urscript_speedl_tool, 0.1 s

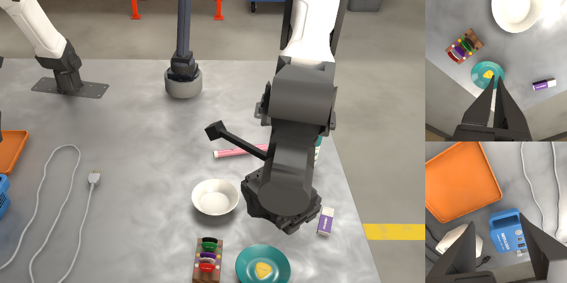R -437 502 588, 0 100 1, 98 0 -21, 75. L 70 511 419, -4 100 0, 79 3 61, 7. Camera 618, 1 66 75, 100 -1 0

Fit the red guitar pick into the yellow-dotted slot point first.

speedl(in_tool([0.000, 0.000, 0.000, 0.00, 0.00, 0.00]), a=5) # right
rq_move(0) # right
speedl(in_tool([0.017, -0.067, 0.004, 0.03, -0.02, -0.68]), a=5) # left
rq_move(230) # left
